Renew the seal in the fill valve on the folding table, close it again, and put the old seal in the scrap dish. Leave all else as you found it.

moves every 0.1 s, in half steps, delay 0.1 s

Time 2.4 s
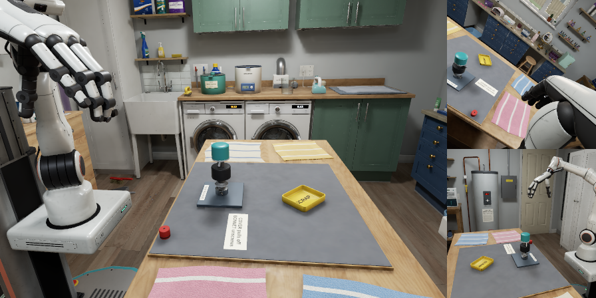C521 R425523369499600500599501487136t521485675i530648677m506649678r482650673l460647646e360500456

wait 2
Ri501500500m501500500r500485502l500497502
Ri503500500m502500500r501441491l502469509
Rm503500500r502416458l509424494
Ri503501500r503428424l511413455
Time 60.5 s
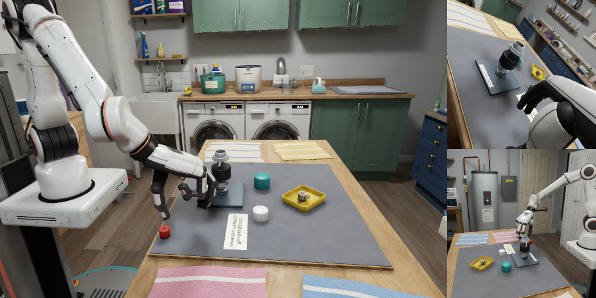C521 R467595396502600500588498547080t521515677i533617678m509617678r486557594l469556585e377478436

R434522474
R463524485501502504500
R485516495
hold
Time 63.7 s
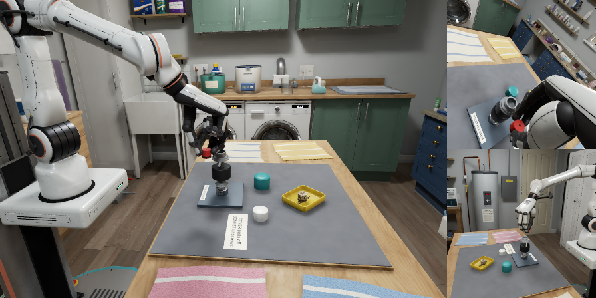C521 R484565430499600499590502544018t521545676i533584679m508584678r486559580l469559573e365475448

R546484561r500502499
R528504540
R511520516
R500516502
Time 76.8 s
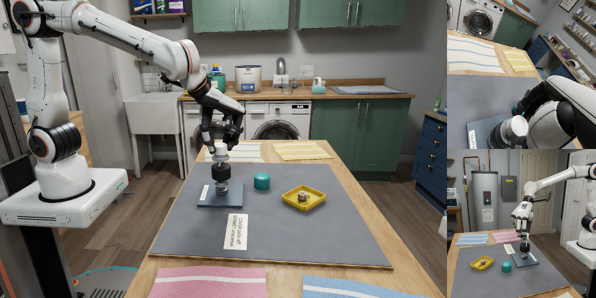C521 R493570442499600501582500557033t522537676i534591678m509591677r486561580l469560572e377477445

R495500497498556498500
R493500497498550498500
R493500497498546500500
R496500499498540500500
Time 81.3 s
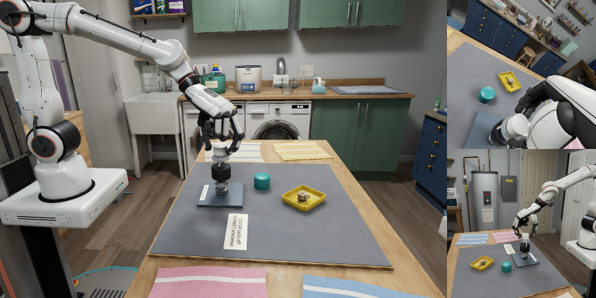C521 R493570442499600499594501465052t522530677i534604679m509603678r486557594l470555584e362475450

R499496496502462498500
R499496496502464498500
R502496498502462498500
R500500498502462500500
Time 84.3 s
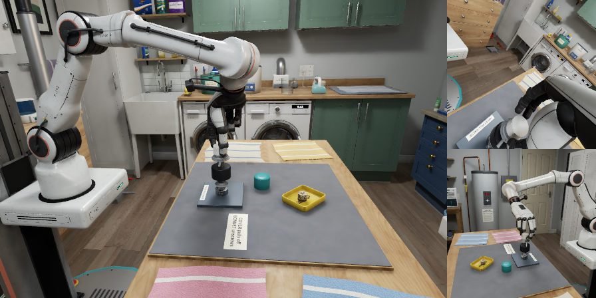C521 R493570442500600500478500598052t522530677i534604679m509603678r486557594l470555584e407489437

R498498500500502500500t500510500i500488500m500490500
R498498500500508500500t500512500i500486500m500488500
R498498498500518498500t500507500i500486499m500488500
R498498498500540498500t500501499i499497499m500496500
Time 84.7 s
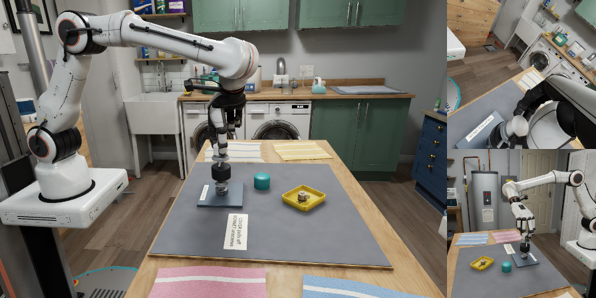C521 R493570442499600500481500598037t522535677i534594679m509595678r486557594l470555584e407488437

R498500498500562500500t501508498i498495498m500498498r500500499l500500499
R497500496500578500500t502516496i498493497m499496497r500500496l501500496
R497498496500588498500t503521495i498490497m499493496
R497496496498590498500t503519495r500500496l501501496
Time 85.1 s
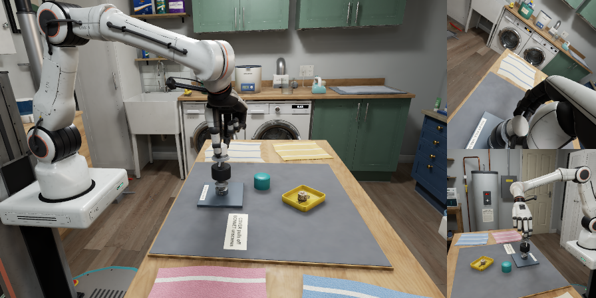C521 R493570442498600500531500595035t521537677i534593678m509594678r486557591l470555582e396483438

R497496496498586498500r500500496l501501496
R497496496499580496500t502517496i498489497r500500496
R497496496497572496500r500501496l500501497
R497496496497564496500r500501496l500501497
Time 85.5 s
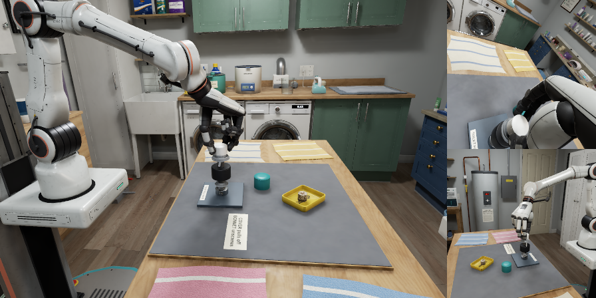C521 R493570442498600501581501558034t522538676i534593678m508594677r486557587l470556578e377477445

R497496496497558496500
R497496496496552499500r499501496l500501497
R497498496496546499500
R497498496498540498500
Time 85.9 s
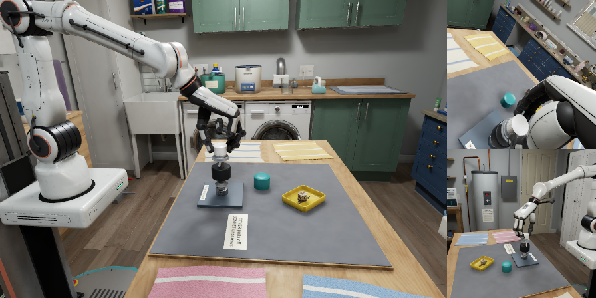C521 R493570442499600501598501519034t522537676i534593678m508594677r486558582l470558574e366476449

R497498496498538500500i498488497r500502498l500501499
R497498496498538500500
R495498497496538501500
R495498497496538501500r499502499
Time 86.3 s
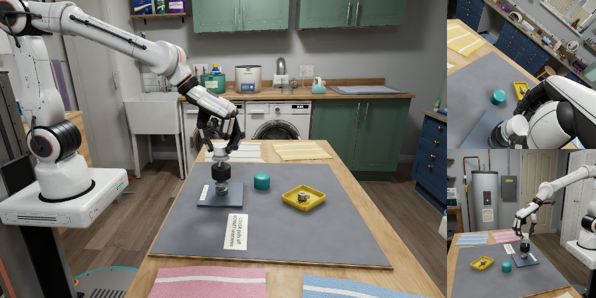C521 R493570441500600501600500492034t522537676i534593678m508593677r486559580l469559573e362475450

R495498497498540500500
R495500497498544502500
R495500497498552502500
R495500497498562502500
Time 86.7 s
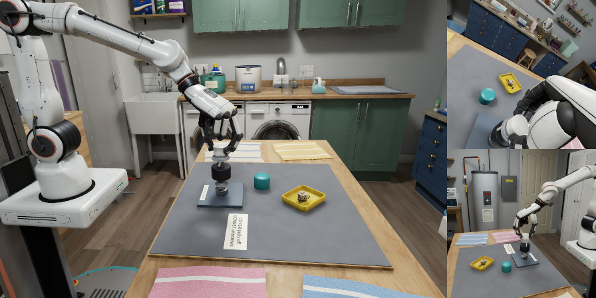C521 R493570441500600501590500457034t522538676i534594679m508594677r485561580l469559573e362475450

R493500497496570503500
R493500497497578505500
R495502497499586504500t499517496m500493498
R495502497499592504500
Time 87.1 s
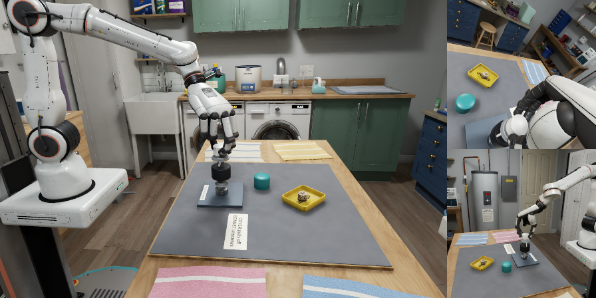C521 R493570441501600501554500416034t523537677i534594679m508593677r485561580l469559573e370476451

R493500497499592504500
R494502499499592504500
R494502499499592506500
R496502499501592506500
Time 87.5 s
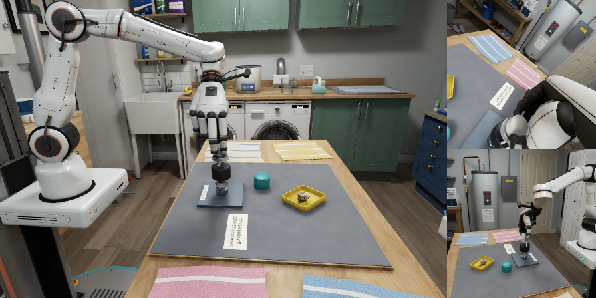C521 R493570441502600500486500401034t523537677i534593678m509592677r485561580l469559573e390480455

R496502499501592504500
R494502499501574504500
R494502499503552504500
R494500499502528502500
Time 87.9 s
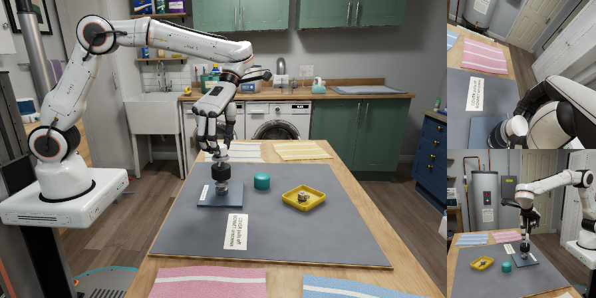C521 R493570441501600499431500427034t522536677i534592678m509592677r485561580l469559573e409489456

R496500499502510502500
hold
Rt499519495i498490497m500495498
R494500499t499516497i498492498m500496499
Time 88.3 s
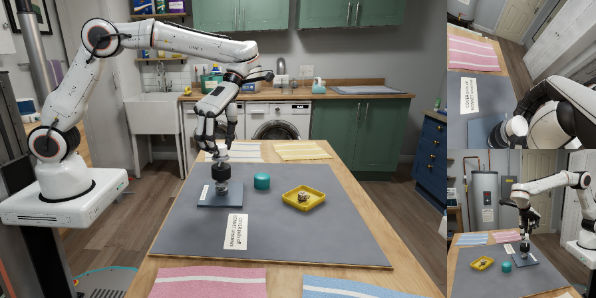C521 R493570441501600499425500434034t522536677i534592678m509592677r485561580l469559573e412491455

Rt499507499i499496499m500498500
R494500499500496502500t501500500i500501500m500501500
R494500501500490502500t500499500
R496502501502482502500t500499500i500502500m500503500
R496500499502462500500t499499500i500502500m500503500
R497498496500438500500t499497500i500505500m500505500r500500501l500500501
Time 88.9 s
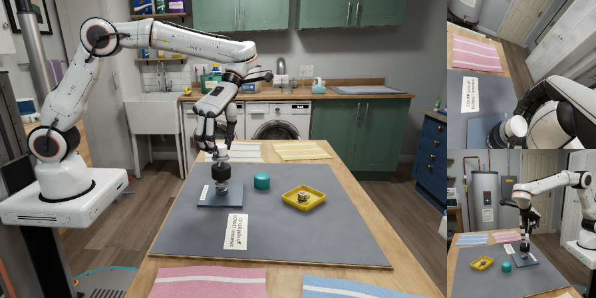C521 R492570441500600500429500429039t522533677i534594678m509593677r485561580l469559573e411490455

R498496498500422500500t499494499i500510500m500508500r500500504l500500504
R498498498502412498500t499494499i500508500r500498505l500499505
R498496498502406498500t500498500m500505501r500497509l501498505
R498496498500406498500t500502500l502496506
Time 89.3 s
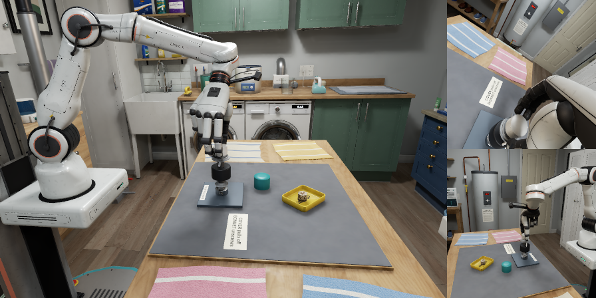C521 R492571441499600500477500403052t521528677i534602678m509601677r485560583l468559576e397483456

R500496500500404498500r500501505l502497505
R498496500501406496500r500500503l501498504
R498494498503408495500r500500503
R498494498501410496500l500500502
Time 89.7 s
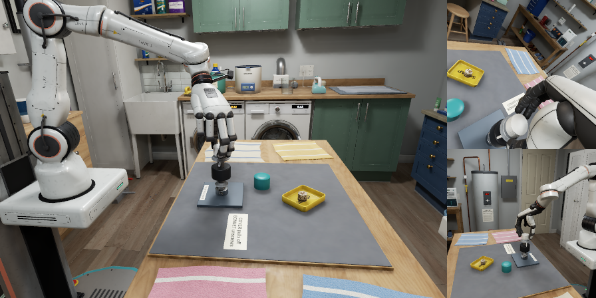C521 R493571441499600500546500411052t522529677i534603678m509603678r486559591l470555582e376477452

R500494498501420496500r500499502
R500496498501434496500
R500496498501444496500
R500494498501450496500
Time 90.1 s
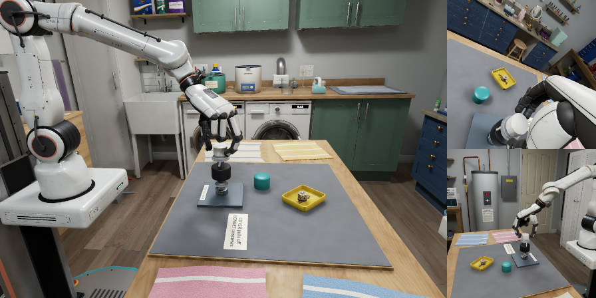C521 R492571441498600499589501453052t522529677i534603678m509603678r486557593l469555584e363475450

R499494496502456498500
R501496496502460498500
R504496497501462496500
R502496498502464498500
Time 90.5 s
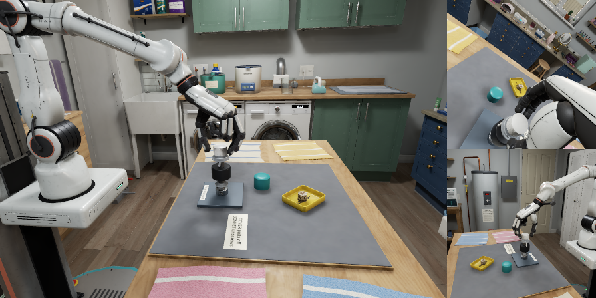C521 R492570441499600499599501487052t522529677i534603678m509603678r486557594l469555584e362475450

R500498498502462500500
R500498498502458500500
R500498498502456498500
R500496498502452498500
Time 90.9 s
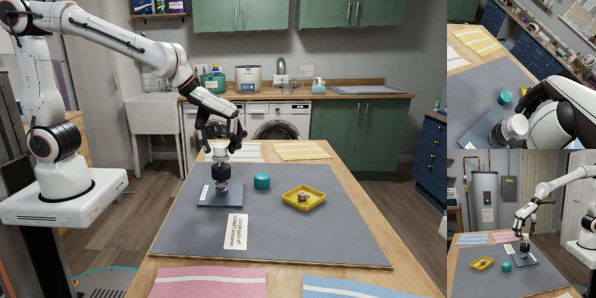C521 R492570441499600499599501516052t521529677i534603678m509603678r486557594l469555584e365475449

R502498498502448498500
R502498498502442500500
R502498498502434500500
R500498498502426500500
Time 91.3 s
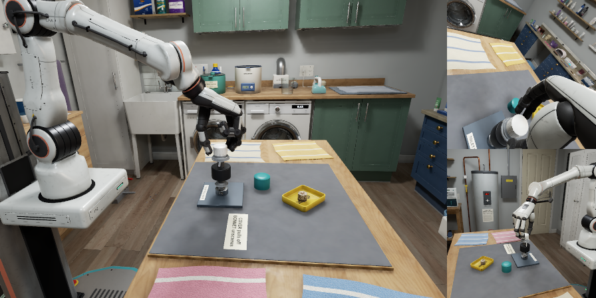C521 R492570441500600499584501554052t521529677i534603678m509603678r486557594l469555584e373476446

R500500500502420500500
R500500500502414500500
R500500500500410502500
R500500498500410502500
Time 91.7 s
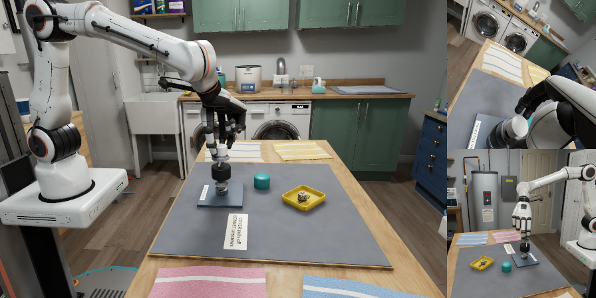C521 R493570442501600499539500592052t521529677i534603678m509603678r486557594l469555584e389480440

R500500500501424504500
R498500500501446504500
R498500500500468502500
hold
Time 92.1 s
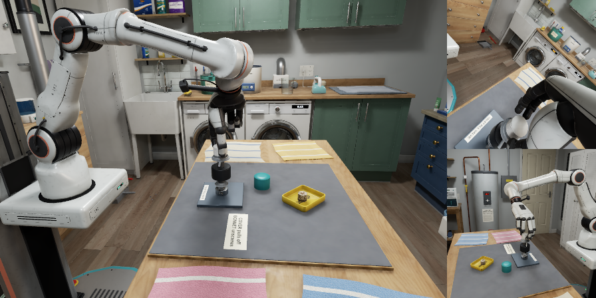C521 R493570442501600500487500599052t521529677i534603678m509603678r486557594l469555584e405487437

hold
hold
Ri499498500m500499500
Rt500506500i499492500m500493500
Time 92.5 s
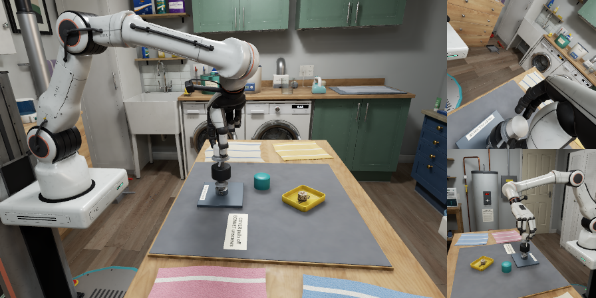C521 R493570442500600500478500598052t521529677i534603678m509603678r486557594l469555584e407489437

R498498498500502500500t500512500i500487500m500488500
R498498498500508500500t500512500i500487500m500487500
R498498498500518500500t500506500i500487499m500487499
R498498498500540500500t500503499i499498499m500499499
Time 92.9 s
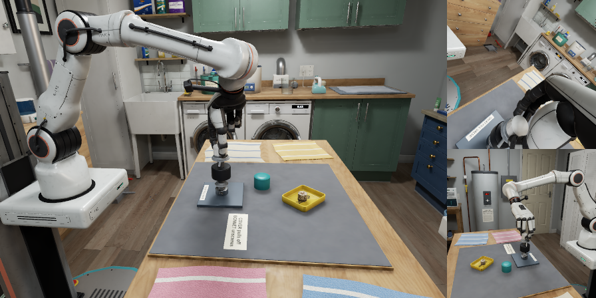C521 R493570442500600500482500598035t521536677i534593679m509593679r486557594l469555584e407488437

R498500498500562500500t502511497i499496498m500497497r500501497l501501497
R497500496500578498500t502518495i498494497m500495496r500500496l501501496
R497498496500588498500t503518495i499492497m500493496r500500496
R498496498500588498500t502518496i498489497m500490497r500500496l501501496
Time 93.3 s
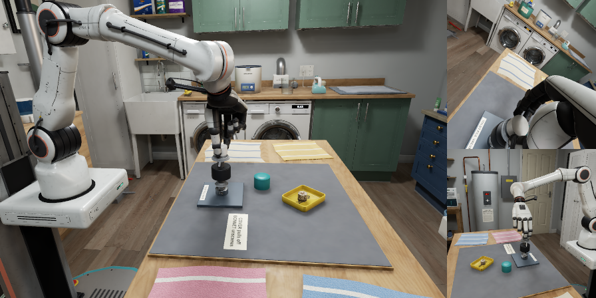C521 R493571441499600500531501595034t521538676i534593678m509594678r486557590l470556581e395483438

R498496498500586498500r500500496
R497496496497580496500r500501496l501501497
R497496496497572496500r500501496l500501497
R497498496497564496500
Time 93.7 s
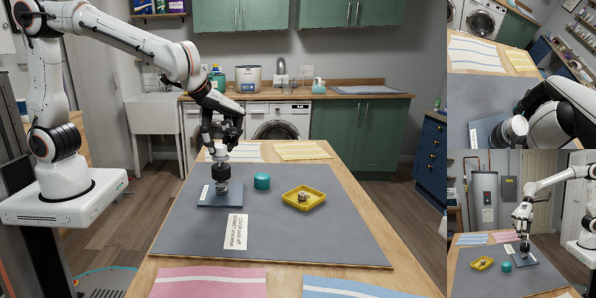C521 R493571442498600501581501558034t521538676i534593678m509593678r486558586l470557577e377477445

R495498497498558498500r500501496l500501497
R495498497498552498500
R497498496498546498500r499501497l500501497
R495498497498542498500
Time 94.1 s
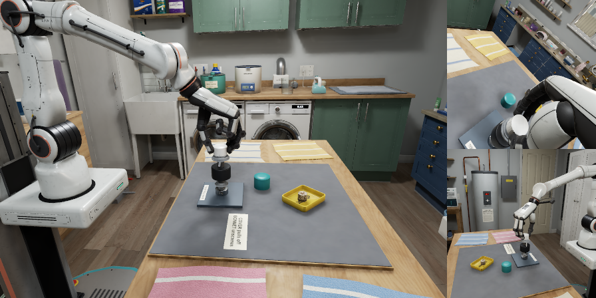C521 R493571441499600501598500519034t522538677i534593678m509593678r486559582l469558574e366476449

R497498496498540500500r499502498l500501499
R497498496498538500500
R496498499496538501500
R496500499496538501500
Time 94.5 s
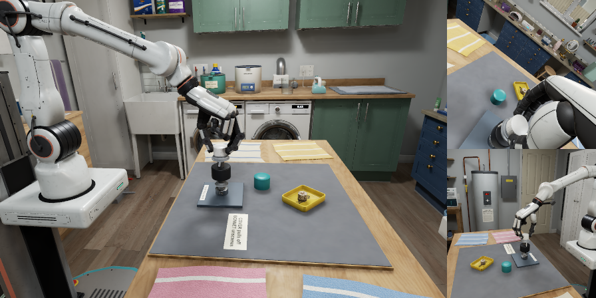C521 R493571441500600501599500489034t522538677i534593678m509593678r485560580l469559572e362475450

R495500497498540500500
R495500497498544502500
R495500497498548502500
R495500497498558502500
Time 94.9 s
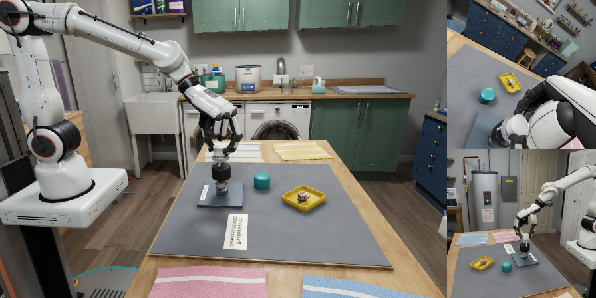C521 R493570441500600501590500457034t523538677i534593678m509593678r485560580l469559572e362475450

R493500497498568502500
R493502497498578502500
R496502499499586504500
R496502499499592504500
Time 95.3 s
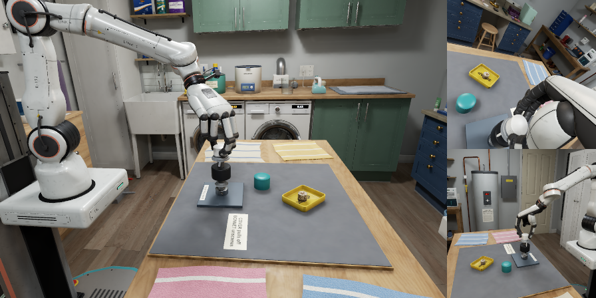C521 R493570441502600501555500416034t524537677i534593678m509592678r485560580l469559572e370476450

R494502499499592504500
R494502499499590504500
R496502499499592506500
R496502499501590506500t498519495m499492497r500501499
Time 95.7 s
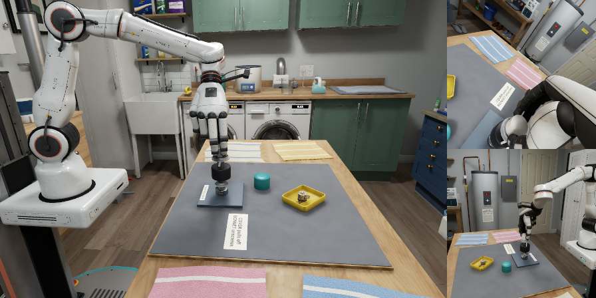C521 R493570441502600500487500401034t523537677i534593678m509592678r485560580l469559572e390480455

R494502499501590504500
R494502499501576504500
R496502499503554504500
R494502499502532502500
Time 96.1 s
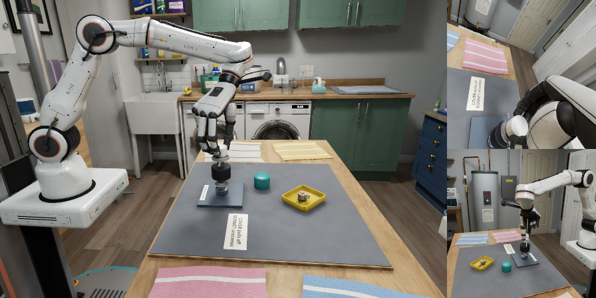C521 R493570441501600499436500423034t522536677i534592678m509591678r486561580l469559572e409489456

hold
hold
Rt500518496i499492498m500494498
R494500499502496502500t500508498i500497499m500497499
R494500499502490502500t500499500i500501500m500501500
